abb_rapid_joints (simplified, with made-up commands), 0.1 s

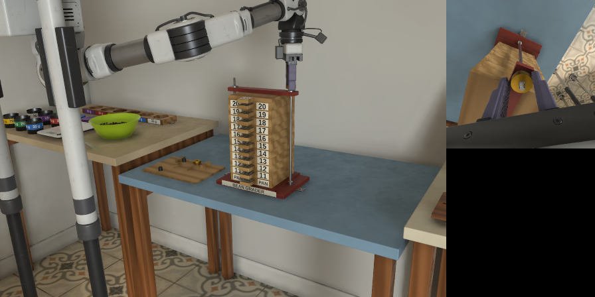R joints 81 100 -83 67 96 -101 -135, 663 -458 326, -2 0 -100, -85 -52 1, 33. Torso joints 671. Base. Camera -507 -945 535, 81 50 -30, 52 -85 -4
MoveAbsJ [80.9,100.2,-82.9,66.5,96.4,-101.4,-134.8], v10, fine, tool0;
g_MoveTo 33.2;
Set_torso [671.3];
Set_base [0.0,0.0,0.0];

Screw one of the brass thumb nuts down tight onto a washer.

g_MoveTo 0.0;
Set_base [0.0,-0.2,0.0];
